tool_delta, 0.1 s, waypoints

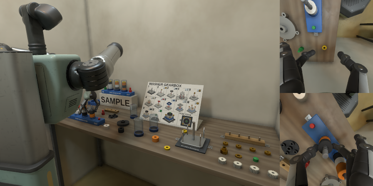R -368 380 1125, 1 99 -13, -91 -4 -42, 32, tips 0 -29 145, 23 80 144, 0 21 146, -23 80 144. L -647 304 1231, 0 100 0, -57 0 -82, 62, tips 0 41 145, 23 -99 132, 0 -39 146, -23 -102 129. Base. Camera 1291, -1 22 97, 100 3 0

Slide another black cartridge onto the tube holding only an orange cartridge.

R500499506500500500485t500506499i500499500m500491497r500500500 L500500500501500500501t500500500i500496496m500500500r500500500 B500500500
